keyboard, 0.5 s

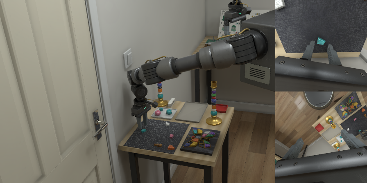R 433 504 1648, 0 100 0, -78 0 -63, 110. L -60 944 1600, 0 100 0, -62 0 -79, 38. Camera 989, -4 42 91, 100 9 0

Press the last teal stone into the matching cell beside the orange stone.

L> a1 f22
